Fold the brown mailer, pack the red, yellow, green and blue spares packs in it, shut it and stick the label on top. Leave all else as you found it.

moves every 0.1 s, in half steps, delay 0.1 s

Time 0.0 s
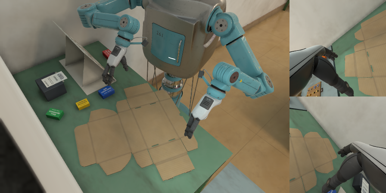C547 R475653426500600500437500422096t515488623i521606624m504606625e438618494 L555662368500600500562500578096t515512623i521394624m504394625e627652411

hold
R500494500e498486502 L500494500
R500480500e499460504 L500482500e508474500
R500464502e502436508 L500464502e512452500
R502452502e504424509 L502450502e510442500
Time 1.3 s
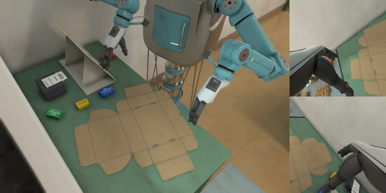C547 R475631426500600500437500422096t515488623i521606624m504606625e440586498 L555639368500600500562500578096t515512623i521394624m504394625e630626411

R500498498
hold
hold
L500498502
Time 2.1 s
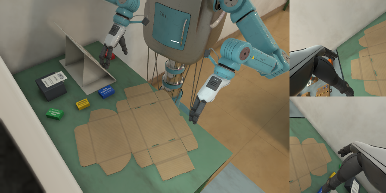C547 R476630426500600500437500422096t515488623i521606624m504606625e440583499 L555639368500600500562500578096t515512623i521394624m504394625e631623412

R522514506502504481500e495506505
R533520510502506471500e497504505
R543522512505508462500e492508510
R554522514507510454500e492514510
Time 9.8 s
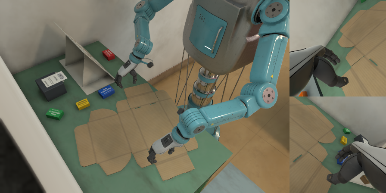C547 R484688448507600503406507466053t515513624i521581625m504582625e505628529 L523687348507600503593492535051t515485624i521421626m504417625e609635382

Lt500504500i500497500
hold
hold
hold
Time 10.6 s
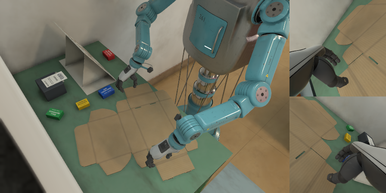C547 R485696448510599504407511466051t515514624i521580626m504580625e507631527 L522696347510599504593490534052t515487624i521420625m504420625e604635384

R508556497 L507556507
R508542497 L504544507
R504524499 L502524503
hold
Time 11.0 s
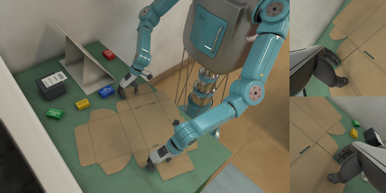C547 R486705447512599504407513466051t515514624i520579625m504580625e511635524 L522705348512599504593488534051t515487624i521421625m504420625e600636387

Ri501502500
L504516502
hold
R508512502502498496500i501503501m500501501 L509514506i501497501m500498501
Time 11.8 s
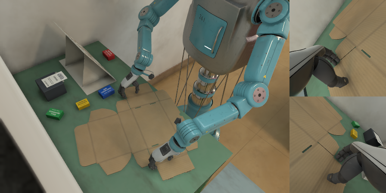C547 R488705447511599504407512464054t515514624i521584626m504581626e511635525 L526705351511599504592488537055t515487624i521416625m504419625e605639387

R523508516502488496500 L558510531501490494500i501504500m500501500
R521510517502486496500i501496500 L563510535501488494500i500505500
R521508517502486496500i500496500m500499500 L567510537504486495500i500506500m500502500
R524508518502486496500i499496500m500498500 L569510541504486495500i500506501
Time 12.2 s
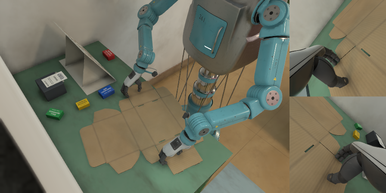C547 R491705450511599505411512456054t515514624i523583626m504582626e510635529 L537705357510599505589489544055t515487624i522417625m504418625e619643387

R525508520502486496500i499496500 L572510544502486496500i500505501
R524508518502484496500m500498500 L573510546501484494500
R524508518503484498500 L573510546503484493500m500502500
R524508515503486498500 L570510545504486495500i499504499m500501500
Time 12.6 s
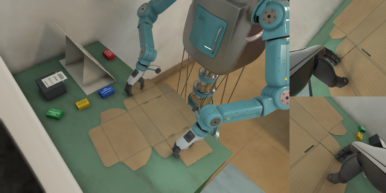C547 R495705453511599506416512447052t515514624i522581625m504581625e509635534 L550705365510599506584489553053t515487624i522419626m504419625e635645390

R521508515503486498500i499497500 L565510541502488496500
R521508515502488496500 L558510538502488496500
R520508513502490496500 L548508533501490494500
R517508511503492498500i500497500 L538508525503492493500i500501500
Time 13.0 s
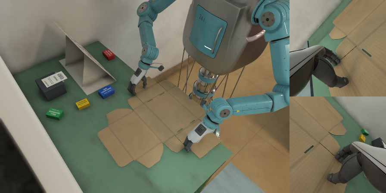C547 R499705455510599507421512440052t515514624i521581625m504580625e508635538 L562705373509599507579489560051t515487624i521422625m504420625e648645394

R512508507503494498500 L528508518
R505494504500496500500 L518494510502496499500i500501500
R498468501498498504500i501497500e489486509 L507470500495498503500i500501500
R494444499492500510500i501499500e485480514 L497446495490500511500
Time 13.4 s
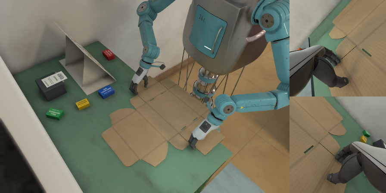C547 R501704456509599507424512437051t515514624i521579625m504580625e508635539 L567704376509599508577488563051t515487624i521422625m504420625e653644396

R499438498488500515500i500502500m500501500e489484519 L496438501488500515500i500498500
R504454499490500514500e494494516 L501452504489500512500
R503478501494500506500 L502476503494500506500e512490497
R500496500498500501500
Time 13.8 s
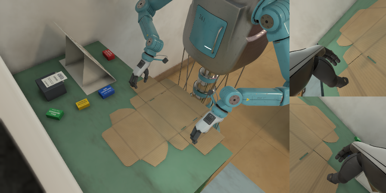C547 R500693456501600501423501436051t515514624i521580625m504580625e506632543 L566693376500600500577499563052t515487624i521421625m504420625e658641396

R499500498
hold
hold
B495506501
B486517503
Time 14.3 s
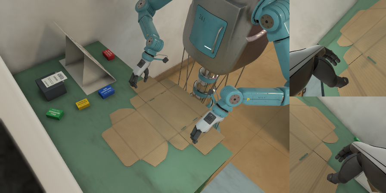C547 R500693456500600500423500436052t515514624i521580625m504581625e506632543 L566693376500600500577500564052t515487624i521420625m504420625e658641395

B477529505
B470538507
B466543508
B465544508
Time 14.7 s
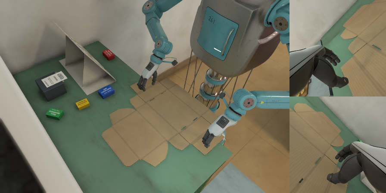C547 R514693449500600500424500435052t515514624i521580625m504581625e519632536 L581693370500600500576500565052t515487624i521420625m504420625e673641391

B467540507
B473533506
B481524504
B490512502
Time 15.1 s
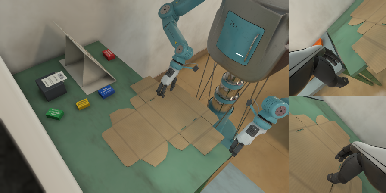C547 R537692438500600500425500433052t515514624i521580625m504581625e539632526 L606693361499600500575500566052t515487624i521420625m504420625e697641384

hold
hold
hold
hold
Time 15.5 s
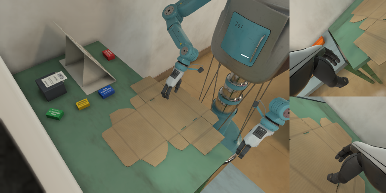C547 R540693437500600500426500433052t515514624i521580625m504581625e543632525 L609693360500600500575500567052t515487624i521420625m504420625e701641383

hold
hold
hold
hold
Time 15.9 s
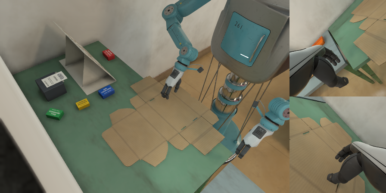C547 R540693437500600500426500433052t515514624i521580625m504581625e543632525 L609693360500600500575500567052t515487624i521420625m504420625e701641383

hold
E489495
E464482
E433466
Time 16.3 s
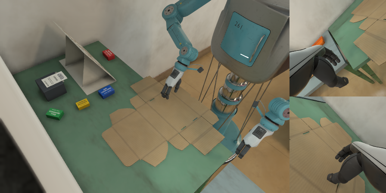C547 R540693437500600500426500433052t515514624i521580625m504581625e543632525 L610693360500600500575500567052t515487624i521420625m504420625e701641383

E410454
E405452
E423461
hold
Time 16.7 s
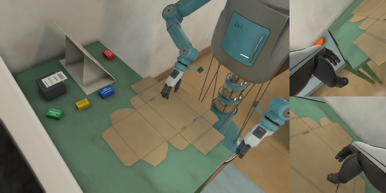C547 R540693437500600500426500433052t515514624i521580625m504581625e543632525 L610693360500600500575500567052t515487624i521420625m504420625e701641383

hold
hold
hold
hold
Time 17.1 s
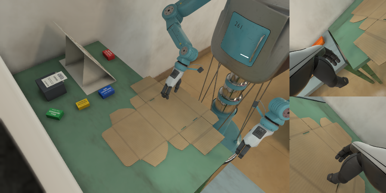C547 R540693437500600500426500433052t515514624i521580625m504581625e543632525 L610693360500600500575500567052t515487624i521420625m504420625e701641383

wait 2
R510500511495496504500t500495500i500505500m500504500 L478502517500512500500t500495500i500504500m500505500
R523500520488492509500m500505500 L454502535500528500500i500505500
R533502531482488515500t500495500i500504500 L430504552500540500500t500495500i500505500m500505500
R540504538478484517500 L417506562500550500500t500496500i500504500m500504500
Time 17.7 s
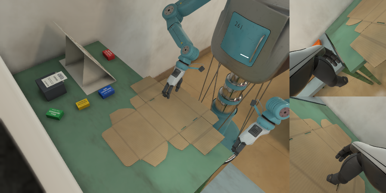C547 R542693439497600496427495431058t515510624i521584625m504584625e544633528 L605693363500600500581500559045t515484624i521423625m504424625e698642382

R546504544474480520500t500499500 L408506569500556500500t500501500i500500501m500501500
R551502547472478520500e526510578 L407504571500558500500t500494499i500504499m500502499
R554502550471478522500e530508578 L407504571502558501500t500499500i500502500m500501500
R554506550471478522500e538508573 L407506571502560501500t500497500i500503500m500502500
